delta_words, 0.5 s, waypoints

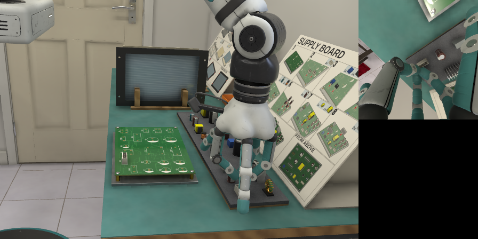R 130 322 564, 0 100 0, 98 0 21, 0, tips 0 -6 139, 107 -35 134, 6 5 141, -6 5 141, -106 -34 135. Base. Camera 376, 2 36 93, 100 -7 0

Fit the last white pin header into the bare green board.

R down 4 tipaway 0 open 19t500488508i506498495m505509505r497509505l494497494 B500500500
